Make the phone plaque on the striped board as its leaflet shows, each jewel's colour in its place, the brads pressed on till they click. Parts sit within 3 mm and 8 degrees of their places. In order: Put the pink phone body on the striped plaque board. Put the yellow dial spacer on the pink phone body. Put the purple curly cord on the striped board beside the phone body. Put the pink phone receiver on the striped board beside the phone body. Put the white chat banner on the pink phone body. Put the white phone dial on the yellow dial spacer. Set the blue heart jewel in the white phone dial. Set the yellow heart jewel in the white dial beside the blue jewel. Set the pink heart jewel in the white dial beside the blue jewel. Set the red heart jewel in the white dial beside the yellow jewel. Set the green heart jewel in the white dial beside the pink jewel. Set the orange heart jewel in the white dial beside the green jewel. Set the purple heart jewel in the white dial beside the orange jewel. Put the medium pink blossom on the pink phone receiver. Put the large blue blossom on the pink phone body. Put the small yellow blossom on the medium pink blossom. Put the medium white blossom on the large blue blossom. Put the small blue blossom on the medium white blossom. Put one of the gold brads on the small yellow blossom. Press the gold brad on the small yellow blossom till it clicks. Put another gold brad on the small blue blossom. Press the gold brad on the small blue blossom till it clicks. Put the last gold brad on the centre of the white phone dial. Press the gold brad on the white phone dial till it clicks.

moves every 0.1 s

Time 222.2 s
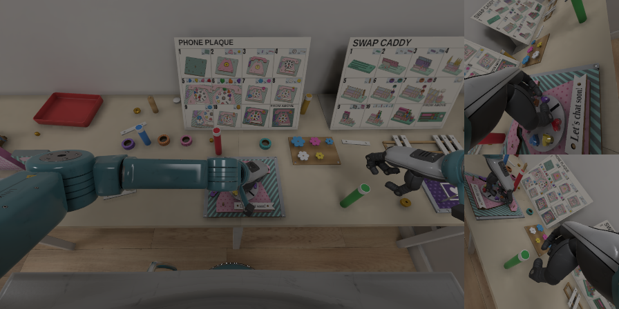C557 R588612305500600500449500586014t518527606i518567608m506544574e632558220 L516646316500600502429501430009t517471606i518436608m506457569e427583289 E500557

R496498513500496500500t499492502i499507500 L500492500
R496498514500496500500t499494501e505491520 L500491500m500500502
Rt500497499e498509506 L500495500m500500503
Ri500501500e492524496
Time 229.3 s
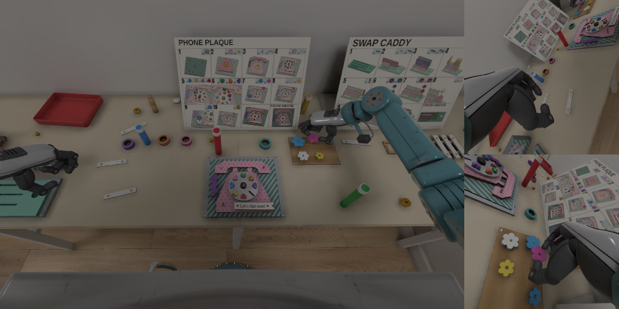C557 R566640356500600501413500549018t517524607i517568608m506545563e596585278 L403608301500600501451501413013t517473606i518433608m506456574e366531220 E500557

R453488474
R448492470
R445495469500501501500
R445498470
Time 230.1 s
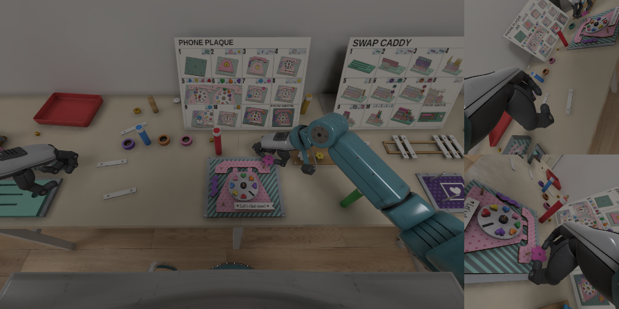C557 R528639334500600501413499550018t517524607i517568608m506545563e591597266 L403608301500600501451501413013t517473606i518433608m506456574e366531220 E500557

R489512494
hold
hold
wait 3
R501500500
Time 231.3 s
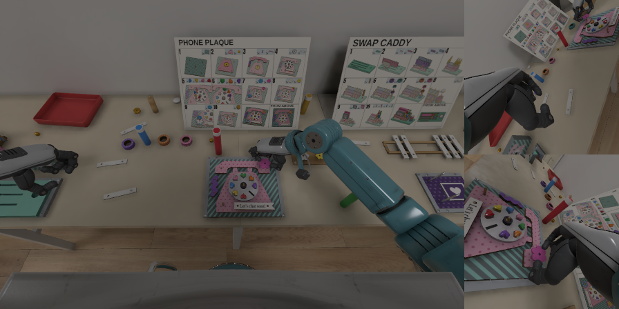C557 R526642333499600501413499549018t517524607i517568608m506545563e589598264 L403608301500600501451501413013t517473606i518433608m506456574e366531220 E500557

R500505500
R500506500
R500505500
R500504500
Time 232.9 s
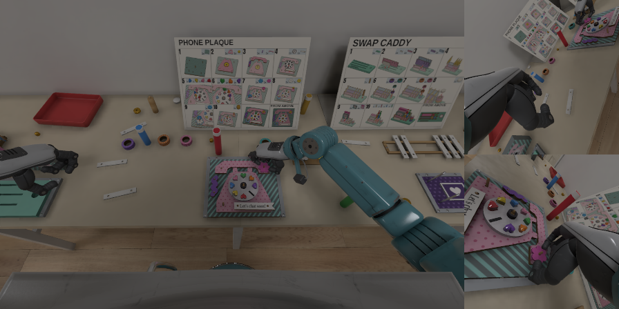C557 R526648332499600501413499549018t517524607i517568608m506545563e588599263 L403608301500600501451501413013t517473606i518433608m506456574e366531220 E500557

hold
Rt500498500i500502500
Rt499496500i499505500m500499502
Rt499497500m500499506
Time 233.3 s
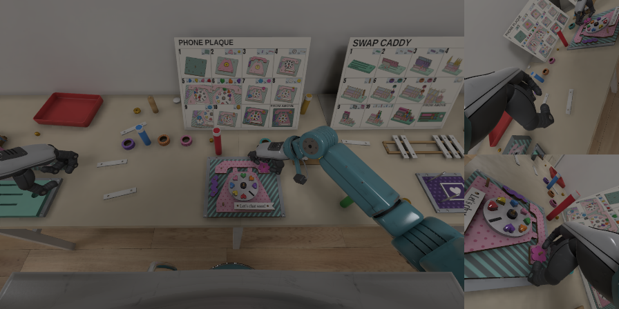C557 R526648332499600501413499549023t517521607i517572608m506544564e588599263 L403608301500600501451501413013t517473606i518433608m506456574e366531220 E500557

Rm500498507
Rm500499507
R500497500m500500506
R500491500t500499500i500501500
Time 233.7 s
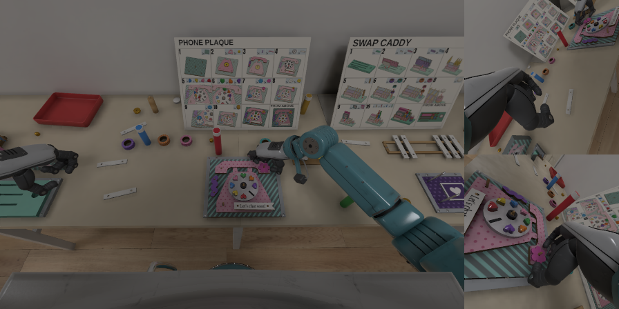C557 R526647332499600500413499549024t516520607i516574608m506543572e588599263 L403608301500600501451501413013t517473606i518433608m506456574e366531220 E500557

R503483503t500496500i500504500
R508476508m500500501
R520475517
R533478527
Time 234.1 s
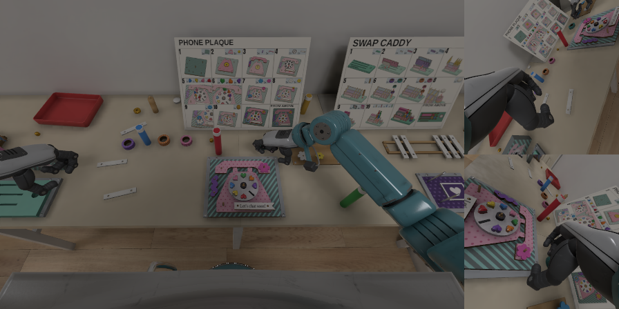C557 R532638338499600501413499549029t516516607i516577608m506543574e591596267 L403608301500600501451501413013t517473606i518433608m506456574e366531220 E500557

R542485535
R546490539499499500500
R544495538
R540500534
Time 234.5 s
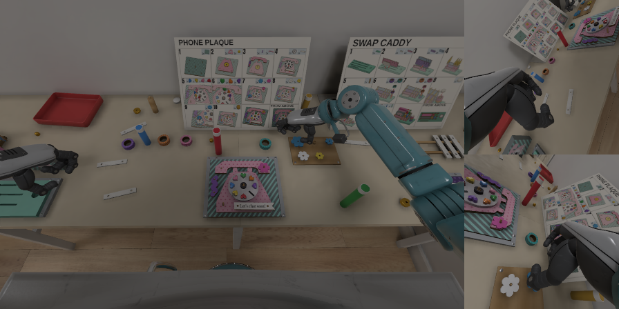C557 R550634353499600500413499548030t516516607i516578608m506543574e594588276 L403608301500600501451501413013t517473606i518433608m506456574e366531220 E500557

R530507525
R519513516501500499500
R509512507
hold
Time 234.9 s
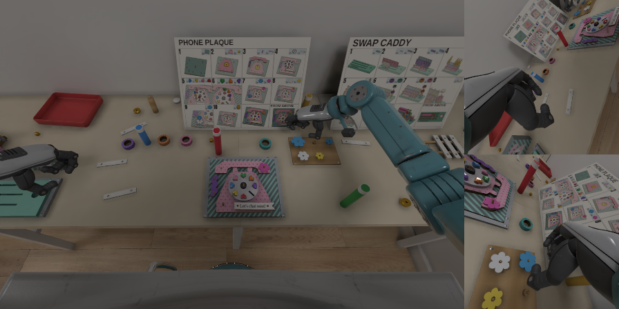C557 R557638359499600500412499548030t516516607i516578608m506543574e592585281 L403608301500600501451501413013t517473606i518433608m506456574e366531220 E500557

hold
R500500500
hold
R500502500
R500509500
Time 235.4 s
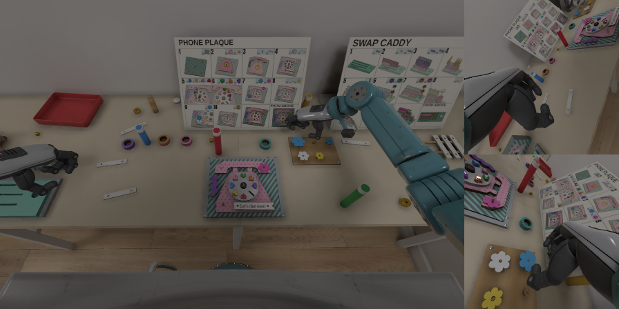C557 R558639359500600500413500548030t516516607i516578608m506543574e592585281 L403608301500600501451501413013t517473606i518433608m506456574e366531220 E500557

R500515500
R500518500
R500517500
R500514500
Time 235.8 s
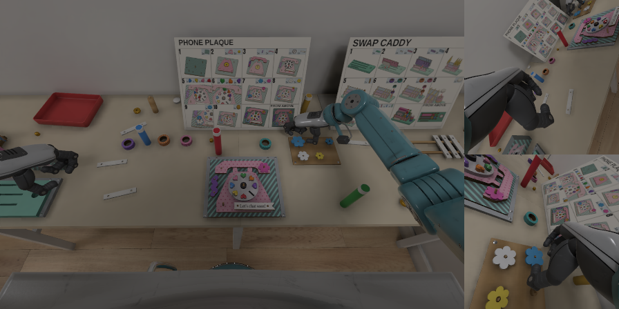C557 R558646359500600500413500549030t516516607i516578608m506543574e589586281 L403608301500600501451501413013t517473606i518433608m506456574e366531220 E500557

R500511500
R500508500
R500505500
R500503500
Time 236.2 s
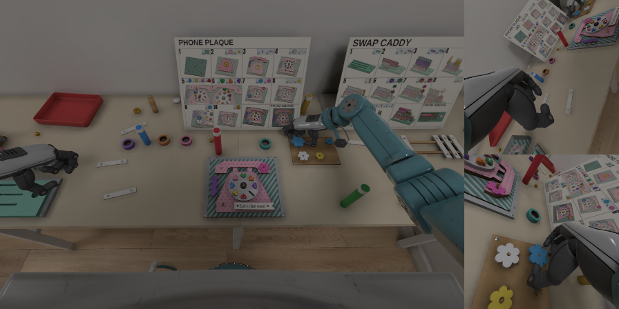C557 R558649359500600500413500548030t516516607i516578608m506543574e588586282 L403608301500600501451501413013t517473606i518433608m506456574e366531220 E500557

R500502500
hold
hold
Rt500504500i500496500
Rt500505500i500495500
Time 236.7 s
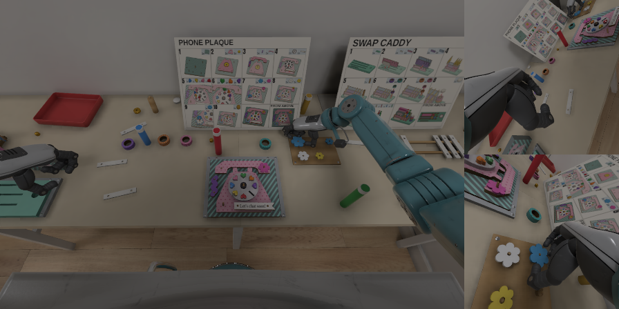C557 R558649360500600500413500548027t516518607i516576608m506543574e587586282 L403608301500600501451501413013t517473606i518433608m506456574e366531220 E500557

Ri500495500
Rt500501500i501495500
Rt500500499i500499499
Rt500502499i500497499m500500498
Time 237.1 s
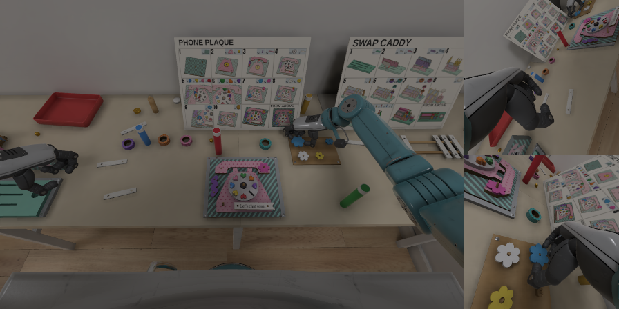C557 R558649360500600500413500548024t516519607i517573608m506543574e588586282 L403608301500600501451501413013t517473606i518433608m506456574e366531220 E500557

Rt500503499m500500497
Rt500504499i500497499m500500497
Ri501496499m500500497
Rt501504499i501495498m500500497
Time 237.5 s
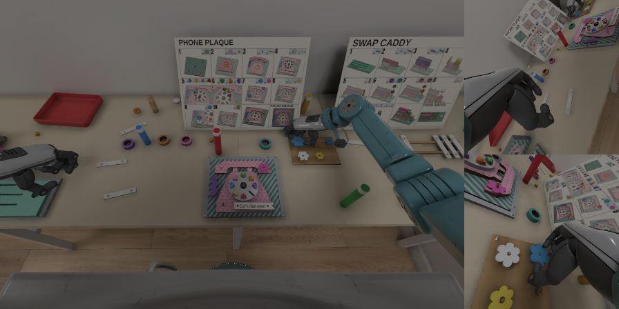C557 R558649360500600500413500548024t516520606i517573608m506543570e588586282 L403608301500600501451501413013t517473606i518433608m506456574e366531220 E500557

Rt501505499m500500497
R500499500m500500497
R500494500
R498488498500499500500m500500497
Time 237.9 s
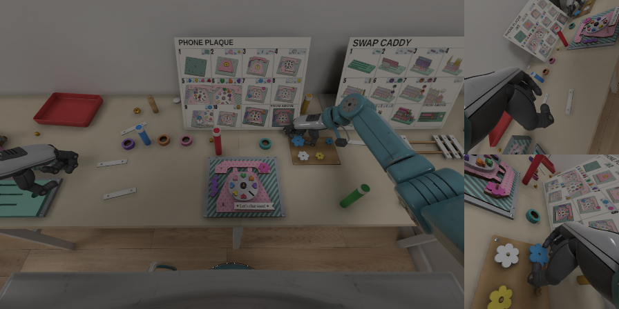C557 R558648359500600500412500548024t517520607i517573607m506544567e588586282 L403608301500600501451501413013t517473606i518433608m506456574e366531220 E500557

R494482495500495500500
R489480490500490500500
R482482484500483500500m500501498
R476488479499478500500
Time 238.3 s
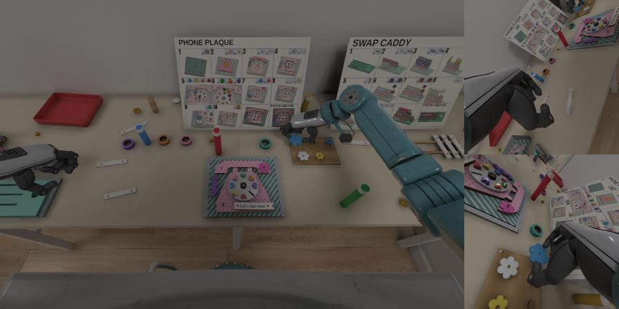C557 R552640354500600500405500531024t517520607i517573607m506544564e590586281 L403608301500600501451501413013t517473606i518433608m506456574e366531220 E500557

R472491476499475500500
R471493474500473500500
R471495473500473500500
R470496473499473501500
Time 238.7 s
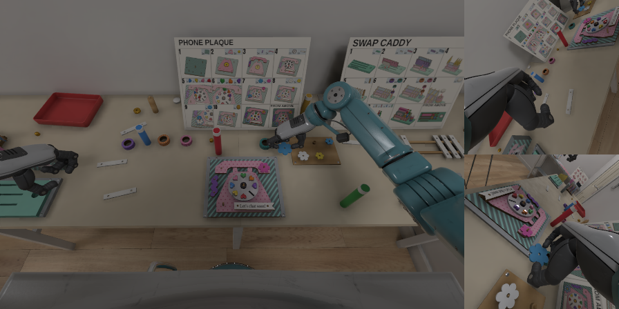C557 R539638343500600501400500493024t517520607i517573607m506545563e588586282 L403608301500600501451501413013t517473606i518433608m506456574e366531220 E500557

R470497474499473501500
R470497474499473500500
R470498474499473500500
R470498474500473500500
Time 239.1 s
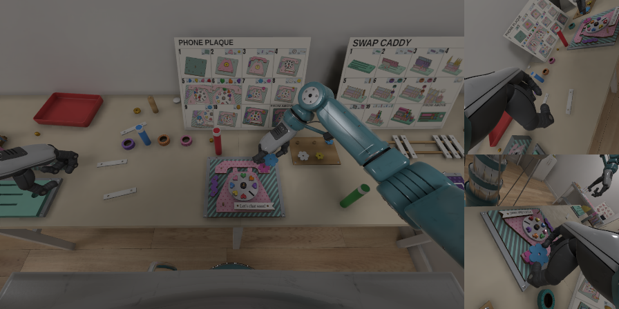C557 R527636331500600500411500454024t517520607i517573607m506545563e581586284 L403608301500600501451501413013t517473606i518433608m506456574e366531220 E500557

R471499473500473500500
R471499473500473500500
R470499474499473500500
R470499474499473500500e478494511
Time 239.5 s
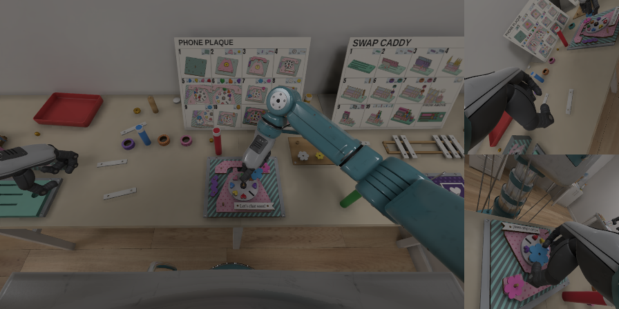C557 R514636320500600500437500423024t517520607i517573607m506545563e572587287 L403608301500600501451501413013t517473606i518433608m506456574e366531220 E500557

R470500474500473500500e480489513
R470501474500474500500e478487514
R470502474499474500500e474487512
R472504474499474500500e470491508
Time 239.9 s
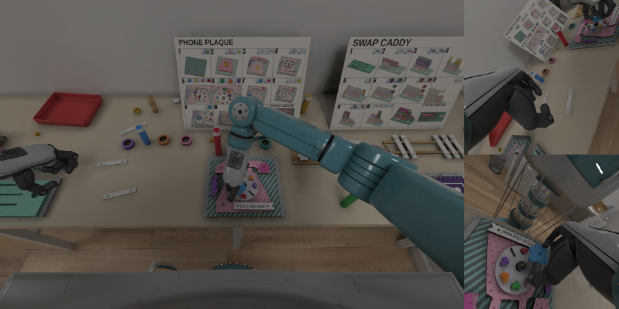C557 R502637308500600500472500404024t517520607i517573607m506545563e563582292 L403608301500600501451501413013t517473606i518433608m506456574e366531220 E500557

R475505477500477500500
R478507480500480500500
R484510486500486500500e477496500
R490510491500491500500e485494502
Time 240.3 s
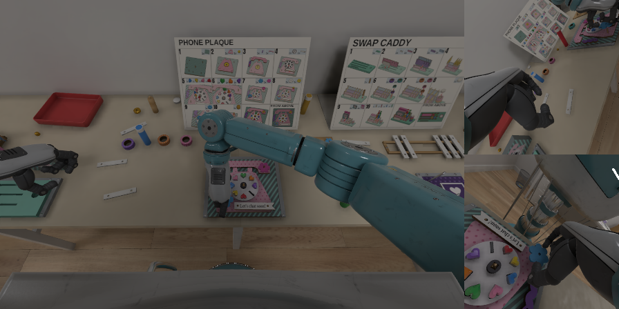C557 R494640301500600500497500400024t517520607i517573607m506545563e551580293 L403608301500600501451501413013t517473606i518433608m506456574e366531220 E500557

R495506496
hold
hold
hold
R500501500500499500500
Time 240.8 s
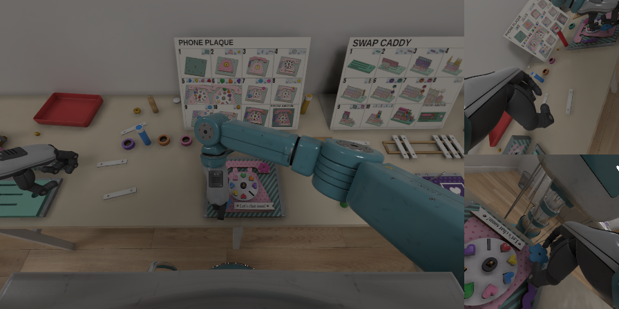C557 R493641300500600500499500400024t517520607i517573607m506545563e549579293 L403608301500600501451501413013t517473606i518433608m506456574e366531220 E500557

R500503500e498497502
R500505499e498496503
R500506500e498497502
R500505500e498498502
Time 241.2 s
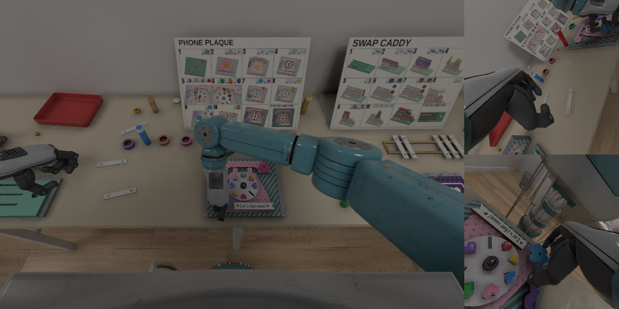C557 R493644300500600500500500400024t517520607i517573607m506545563e548578294 L403608301500600501451501413013t517473606i518433608m506456574e366531220 E500557

R500504500e499497502
R500504500e498497502
R500504500e498498502
R500506500e498499501
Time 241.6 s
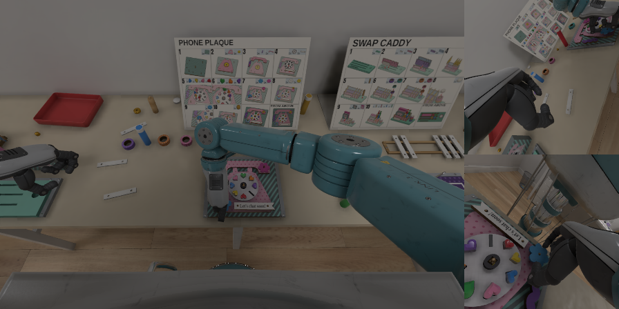C557 R493645300500600500500500400024t517520607i517573607m506545563e548577294 L403608301500600501451501413013t517473606i518433608m506456574e366531220 E500557

R500506500e497501500
R500506500
R500506500
R500504500
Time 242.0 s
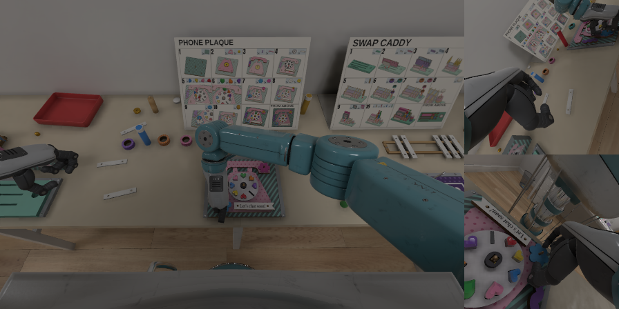C557 R493648300500600500500500400024t517520607i517573607m506545563e547577294 L403608301500600501451501413013t517473606i518433608m506456574e366531220 E500557

hold
hold
Rt499504498i500495499
Rt499502499i500498499
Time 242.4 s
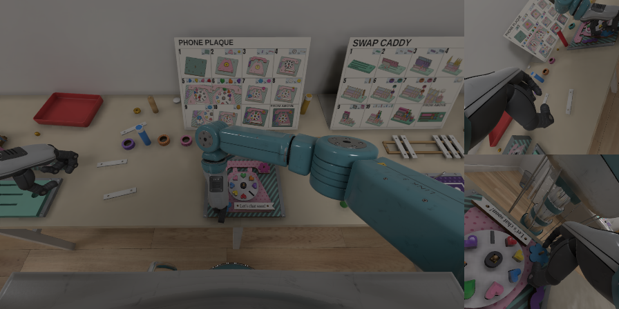C557 R493648300500600500500500400024t517520607i517573608m506545563e547578294 L403608301500600501451501413013t517473606i518433608m506456574e366531220 E500557

Rt500499500i500501500
hold
Rt499497500i500502500
Ri500504500m500499504
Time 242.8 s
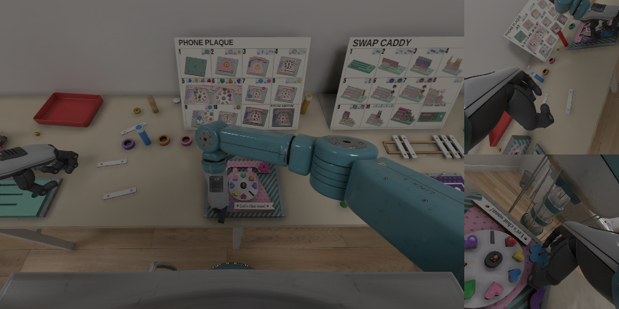C557 R493648300500600500500500400027t516518607i517574608m506544563e547578294 L403608301500600501451501413013t517473606i518433608m506456574e366531220 E500557

Rm500499507
Rt500499500m500499507
Rm500500506
R500497500m500500504
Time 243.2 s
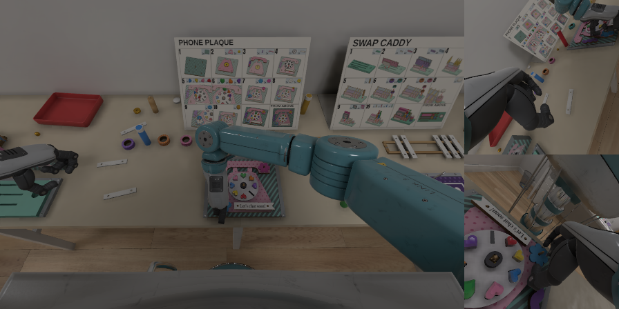C557 R493648300500600500500500400029t516517607i517577608m506543571e547578294 L403608301500600501451501413013t517473606i518433608m506456574e366531220 E500557

R500491500t500501500i499499500m500500503
R503485502500503500500t500505500i500495500
R507481504500507500500
R514481507500514500500t501505500i501495500
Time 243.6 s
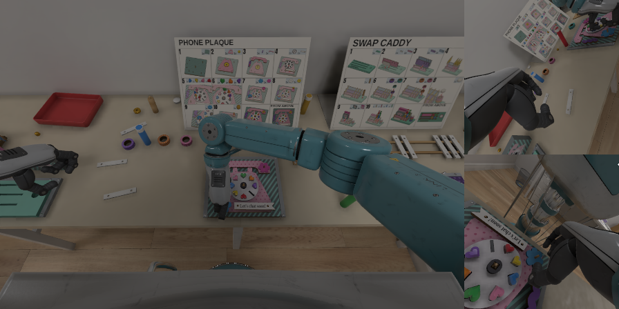C557 R494641301500600500493500400023t516521607i517573608m506543574e551576295 L403608301500600501451501413013t517473606i518433608m506456574e366531220 E500557

R520485510500521500500
R524489512499526500500i500498500
R525492513499528500500
R526494514500529500500t500498500i500498500
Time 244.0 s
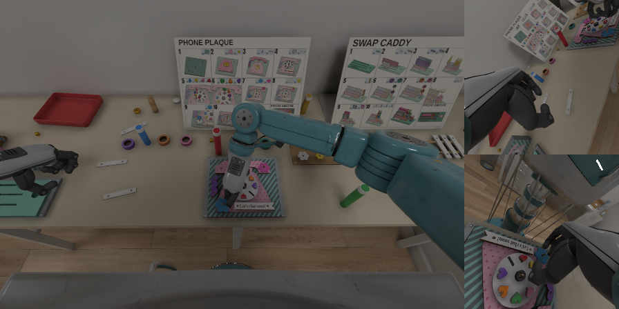C557 R504637306500600500456500410019t517523607i517570607m506543574e569577295 L403608301500600501451501413013t517473606i518433608m506456574e366531220 E500557

R527495514500529500500t500500499i501497499m500500499e544499491
R527496514500530500500i500500501m500500501e543497489
R527497515500530500500t500501500i500501501
R527498514500529501500t500501500i499502500
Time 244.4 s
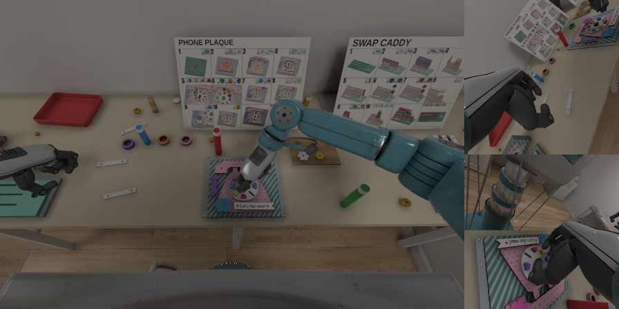C557 R516635313500600500421500438019t517523606i517570608m506543575e587576291 L403608301500600501451501413013t517473606i518433608m506456574e366531220 E500557

R527498514500529501500
R527498514500529500500
R527499514500529500500
R527499514500529500500
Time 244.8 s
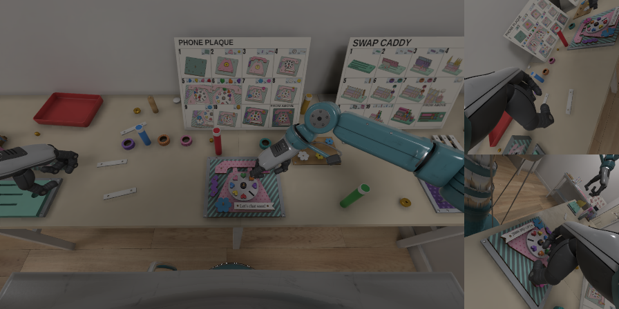C557 R528634319500600500403500477018t517524606i517570607m506543575e601575283 L403608301500600501451501413013t517473606i518433608m506456574e366531220 E500557

R527499514500529500500
R526499513500529500500
R526499514500529500500e523491482
R527499514500529500500
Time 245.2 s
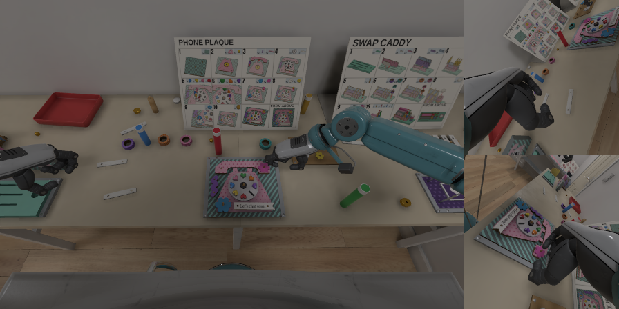C557 R539634325500600500402500520018t517524606i517570607m506543575e611572275 L403608301500600501451501413013t517473606i518433608m506456574e366531220 E500557

R527499514500529500500
R527500514500530500500
R527500514501530500500
R526500514501529500500
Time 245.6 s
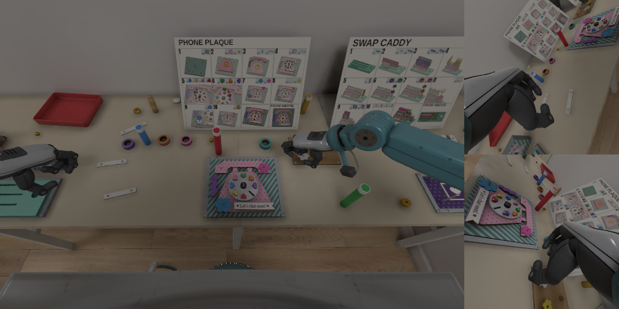C557 R550633331500600500420500560018t517524606i517570607m506543575e618570268 L403608301500600501451501413013t517473606i518433608m506456574e366531220 E500557

R526501514500529500500
R526501513500530500500
R527501514500530500500
R527502514500530500500
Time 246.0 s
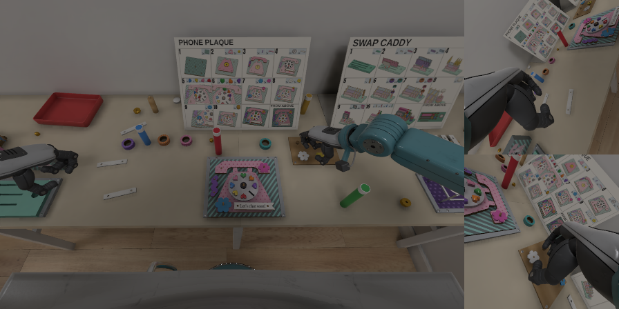C557 R562634337500600500453500588018t517524606i517570607m506543575e620571263 L403608301500600501451501413013t517473606i518433608m506456574e366531220 E500557

R527503514501529500500
R524504513501527500500
R521505511500524500500
R516508509500519500500
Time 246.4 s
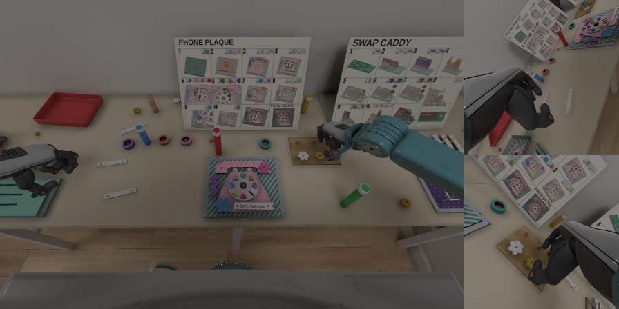C557 R571636342499600500488500599018t517524606i517570607m506543575e619574261 L403608301500600501451501413013t517473606i518433608m506456574e366531220 E500557

R512510506500513499500
R507508503500508499500
R502503501
hold
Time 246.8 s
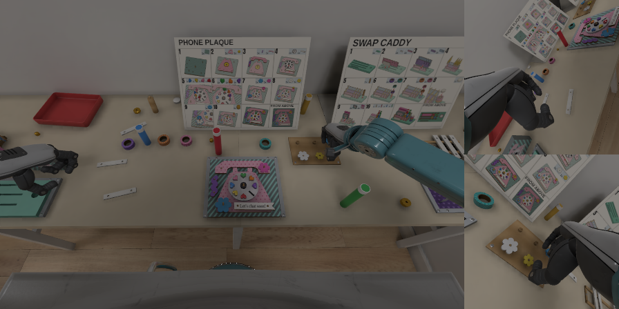C557 R574638344500600500498500600018t517524606i517570607m506543575e618576261 L403608301500600501451501413013t517473606i518433608m506456574e366531220 E500557

hold
R500507500
R500515501
R500518500
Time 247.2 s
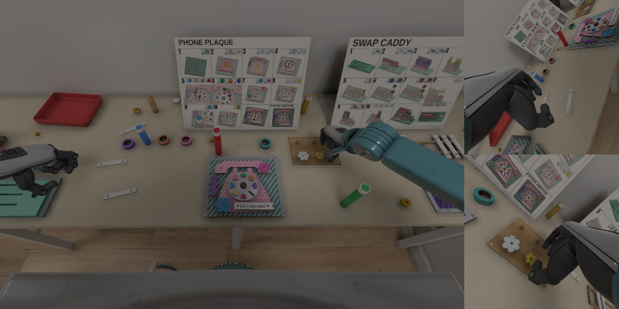C557 R574642344500600500498500600018t517524606i517570607m506543575e617578261 L403608301500600501451501413013t517473606i518433608m506456574e366531220 E500557

R500517500
R500515500
R500513500
R500509500
